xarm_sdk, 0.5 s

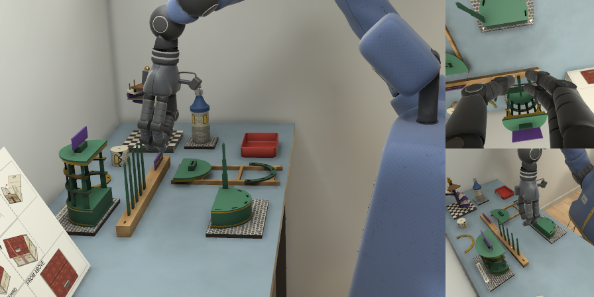R 607 162 999, 9 11 -99, -22 97 9, 18, tips 0 -21 176, 15 20 178, -15 19 178. Base. Camera -379 1403 1543, 52 -79 -34, -84 -54 -4
arm.set_servo_cartesian([606.9, 162.0, 999.1, 175.1, 6.1, -167.5])
arm.set_gripper_position(100)
arm.move_thumb(0.0, -20.9, 176.3)
arm.move_index(15.2, 19.5, 177.8)
arm.move_middle(-15.2, 19.5, 178.3)
base.move(0.0, 0.0, 0.0)

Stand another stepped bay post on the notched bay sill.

arm.set_servo_cartesian([640.9, 209.1, 992.5, 175.0, 5.9, -188.5])
arm.move_thumb(0.0, -20.9, 176.4)
arm.move_index(15.2, 18.9, 178.2)
arm.move_middle(-15.2, 20.1, 177.9)
